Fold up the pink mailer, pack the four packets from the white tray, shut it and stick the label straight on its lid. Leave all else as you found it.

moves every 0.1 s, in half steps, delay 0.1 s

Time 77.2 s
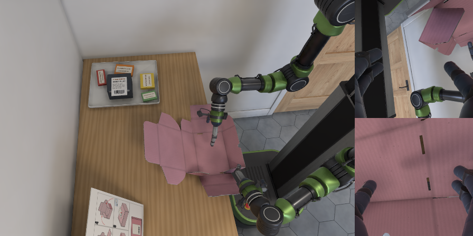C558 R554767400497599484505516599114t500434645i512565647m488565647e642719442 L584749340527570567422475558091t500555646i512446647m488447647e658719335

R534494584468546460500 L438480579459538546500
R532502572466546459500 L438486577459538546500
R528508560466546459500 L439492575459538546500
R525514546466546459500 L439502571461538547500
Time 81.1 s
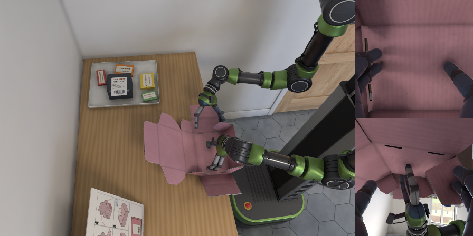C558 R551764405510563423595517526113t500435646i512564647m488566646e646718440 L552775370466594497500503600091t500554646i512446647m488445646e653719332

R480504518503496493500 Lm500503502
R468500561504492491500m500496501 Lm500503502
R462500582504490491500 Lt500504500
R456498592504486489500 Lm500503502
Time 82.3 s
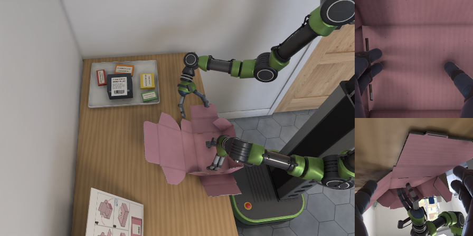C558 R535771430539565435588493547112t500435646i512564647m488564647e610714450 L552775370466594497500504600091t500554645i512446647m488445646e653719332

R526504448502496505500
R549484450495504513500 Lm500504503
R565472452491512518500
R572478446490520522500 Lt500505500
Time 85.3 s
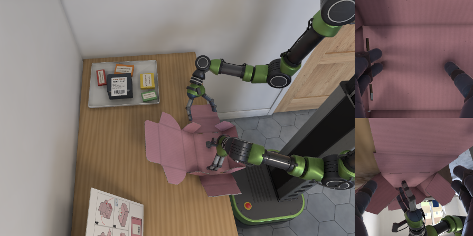C558 R544768423532568434591497540112t500435646i512565647m488564647e625717445 L552775370466594497500504600092t500555646i512446647m488446646e653719332

R496504499
hold
R496502499
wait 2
R498502499
hold
Rt500498500i500501500m500502500
Rt500489497i500510497m500511497
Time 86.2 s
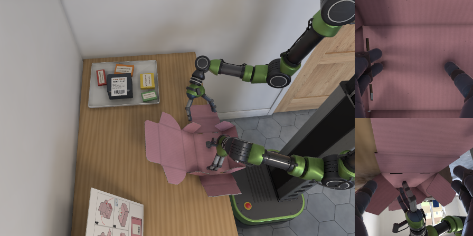C558 R544768423531568434591497540112t500435646i512565647m488564647e624717445 L552775370466594497500504600092t500555646i512446647m488446646e653719332

Rt500475491i500524491m500525491
Rt500468485i500532485m500532485
Rt500474485i500526486m500529484
Rt500483488i500518488
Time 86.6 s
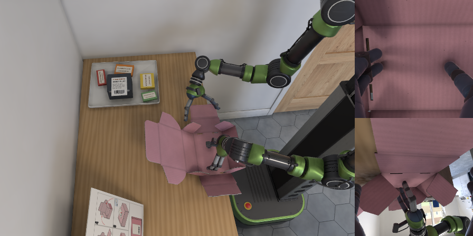C558 R544768423531568434591497540126t500409636i512590637m488590637e624717445 L552775370466594497500504600092t500555646i512446647m488446646e653719332

hold
hold
Lt500506499
R496508494501500498500
R489522483501498498500
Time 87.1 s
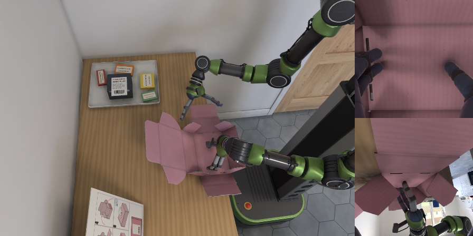C558 R544768423531568434591497540126t500397627i512601630m488602629e624717445 L552775370466594497500504600092t500555646i512446647m488446646e653719332

R485536471501496496500
R485542462501494496500 Lt500506500
R489538457
R498528448503500499500
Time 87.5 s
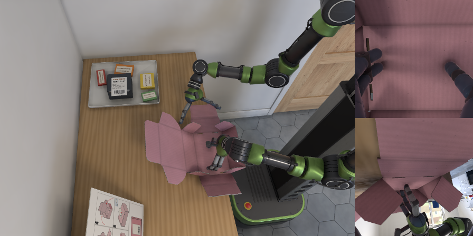C558 R542772419534568435591495542126t500397627i512601630m488602629e621717445 L552775370466594496500504600092t500555645i512446647m488446646e653719332

R507518443502504501500
R513512439500506500500
R519508445498506506500
R529506464492506514500
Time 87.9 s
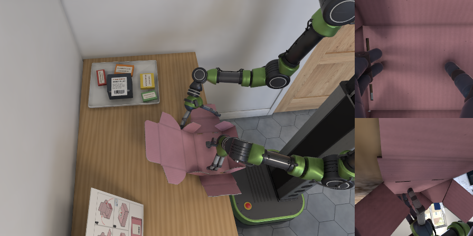C558 R543776411534568435591495542126t500397627i512601630m488602629e623717444 L552775369466594496500504600092t500555645i512446647m488446646e653719332

R539504483490506522500 Lt500505500m500502502
R543504493487508527500
R541502494487510527500
R534500489486514527500
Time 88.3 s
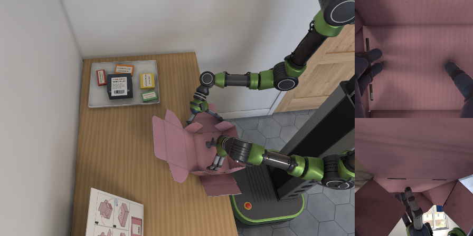C558 R548777406525568431592505538126t500396626i512601630m488602629e633718442 L552775370466594496500504600092t500555646i512446647m488446647e653719332

R525498484488520521500
R517498479491526514500t500502502
R512500475491530507500
R508500473492530503500
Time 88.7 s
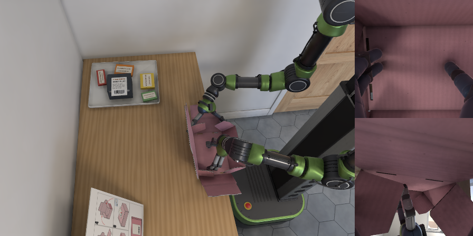C558 R552776404509566425594518528126t500396626i512601630m488602629e645718441 L552775370466594496500504600092t500555646i512446647m488446647e653719332

R503498475490526498500
R496490481485516490500
R490484488476506484500
R485478494471498480500
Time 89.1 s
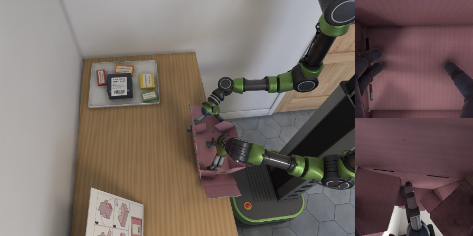C558 R553776401498562421597519513126t500397627i512601630m488603629e652718440 L552775370466594496500504600092t500555646i512446647m488446647e653719332

R484474496470496478500 Lm500503501
R485472499470496473500m500499501
R487474499474498477500t500501500m500498501
R491482501482498485500 Lt500506499
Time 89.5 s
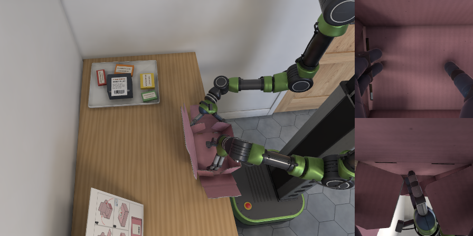C558 R551772400505548412599509511126t500397627i512601630m488604628e646718441 L552775370466594496500504600092t500555646i512446647m488446647e653719332

hold
hold
Rt500498498
Rt500497497
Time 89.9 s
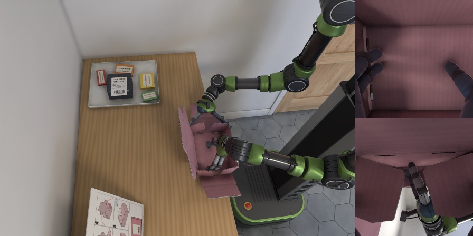C558 R550770400509540409599504512126t500400629i512601630m488601629e643719441 L552775369466594496500504600092t500555645i512446647m488446646e653719332

Rt500496497
Rt500520513i500493507m500493507 Lt500505500
Rt500521513i500489509m500492507
Ri500486510
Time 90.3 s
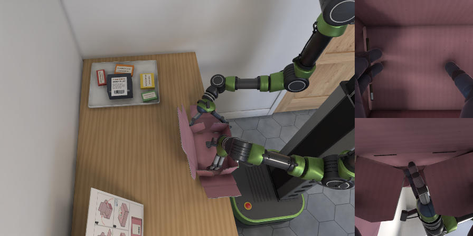C558 R550769400509540409599504511126t500404632i512599631m488601630e643719441 L552775370466594496500504600092t500555645i512446647m488446646e653719332

Rt499508504i500486509m499489507
Rt499503501i500485508m499489507
Rt499502501i500485508m498491506
Rt499503502i500485508m498497503
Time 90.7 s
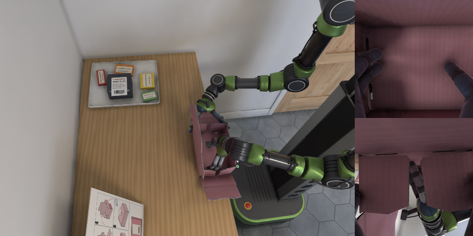C558 R550769401509540409599504512126t500415638i512587640m488592636e643719441 L552775370466594496500504600092t500555645i512446647m488446646e653719332

Rt499504502i500485507m498498501
hold
hold
Rm500498501
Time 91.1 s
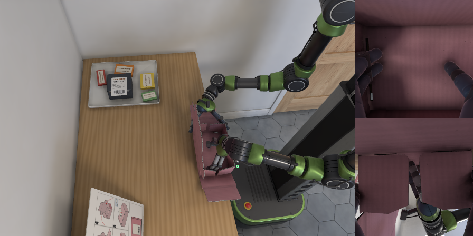C558 R550769401510540409599504512126t500415638i512584642m488589638e642719441 L552775370466594497500504600092t500555645i512446647m488446646e653719332

Rt500507504i500494503m500499501
Rt500522508i500487506m500490506
Rm500485507
Rt500522508m500485508
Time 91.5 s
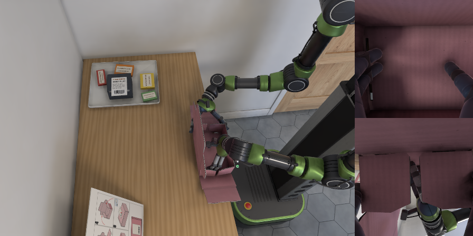C558 R550769401509540409599504512126t500421641i512585641m488588639e642719441 L552775370466594496500504600092t500555645i512446647m488446646e653719332

Rt500523506m500485507
Rm500485507
R501506492501500498500t500523506 Lt500506500
Rt500523506 Lm500504502
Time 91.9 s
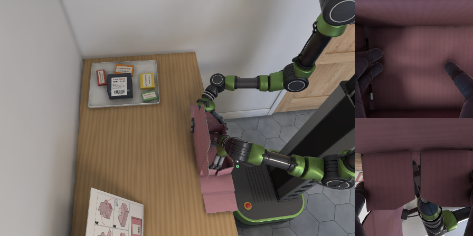C558 R550769401509540409599504512126t500426643i512585641m488585641e642719441 L552775370466594497500504600092t500555645i512446647m488446646e653719332

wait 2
R502506494 L503518499t500498500i500505500m500507501
R501506496 L503508497t500489500i500512500m500512500
R499506497500500500500 L503498497
R499504497 L505484498502500501500t500488500i500512500
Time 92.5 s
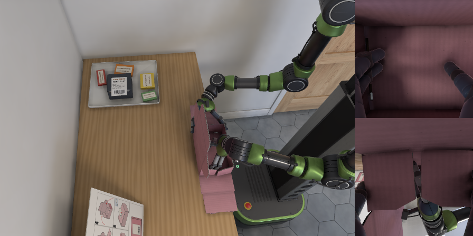C558 R549769401509540409599504512126t500426643i512585641m488586640e642719441 L552775370466594497500504600086t500553645i512453647m488447646e653719332

L511464500502500501500t500488500i500512500m500513500
R501504498 L513438505t500488500i500511500m500512500
L509416516502498505500t500489500i500505500m500512500
L499396530503494510500t500495500i500505500m500505500
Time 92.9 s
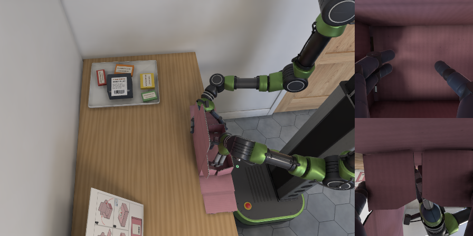C558 R549769401509540409599504511126t500427643i512586641m488587640e642719441 L553769370466594497500503600057t500538646i512466647m488462646e655719331

L488376543502492516500t500496500m500505500
L478360552502490518500t500492498i500508499m500506499
L473354554503490520500t500498500i500501500m500503500
L469360552504490519500
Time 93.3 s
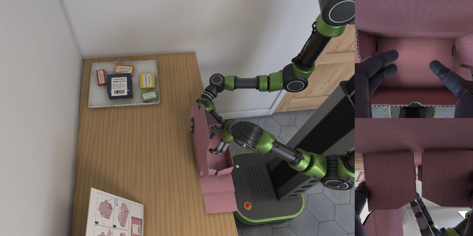C558 R549769401509540409599504511126t500427643i512586641m488587640e642719441 L551750376459591497496502600043t500530645i512471646m488469646e654719332

L463386541502490516500
L455418528502492511500
L444454513
L434482500
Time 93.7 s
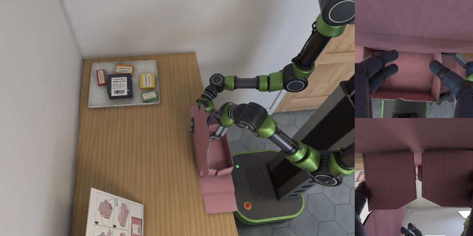C558 R549769401509540409599504511126t500427643i512586641m488587640e642719441 L544732383452587496491500600045t500532646i512469647m488469646e646718335

L426498493
L422504492
L422506492
L431506491
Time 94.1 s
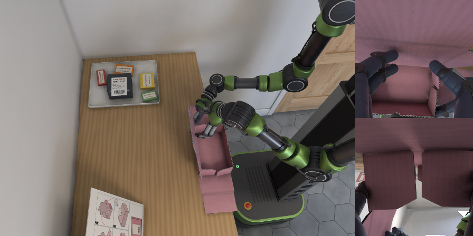C558 R549769401508540409599504511126t500427643i512586641m488586640e642719441 L532731382451587496490499599045t500532646i512469647m488469646e637717338

L486500491
L550494487
L599488482505498498500
L616490471509494493500
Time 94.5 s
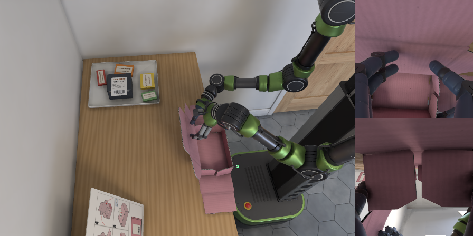C558 R549769401508540409599504511126t500427643i512586641m488586640e642719441 L531731381451587496490499599045t500532646i512470646m488469646e633716339

L606496453523486479500
L591506434536478467500
L579512423546472458500
L575516417550470453500
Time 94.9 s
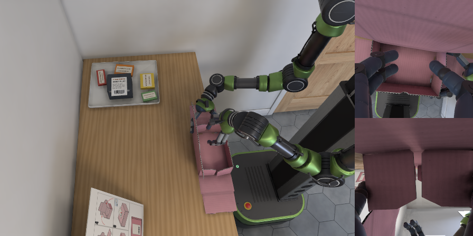C558 R549769401508540409599504511126t500427643i512586641m488586640e642719441 L547731373461592504481488597045t500532646i512469647m488469646e646718334

L571518416553468452500
L571522416553468452500
L571526416553468452500
L571530416553468452500
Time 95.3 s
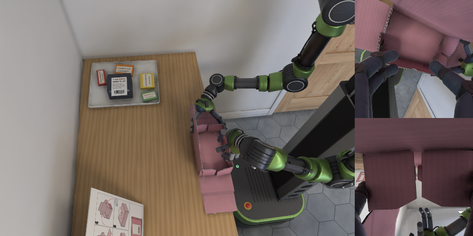C558 R549769401508540409599504511126t500427643i512586641m488586640e642719441 L559734360484595527459469586045t500532646i512469647m488469646e655719332

L571532414550468453500
L571536414550466453500
L573538416550466453500
L573540416552466454500
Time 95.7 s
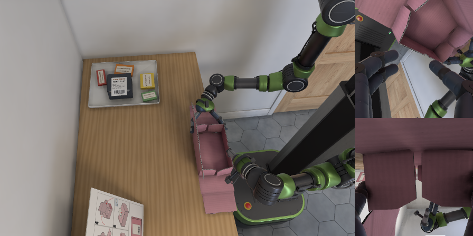C558 R549769401508540409599504511126t500427643i512586641m488586640e642719441 L570740347501586552436461566045t500532646i512469647m488469646e660718334

L575544417552466454500
L576548420552466454500
L577552422550466453500
L575558426550466453500
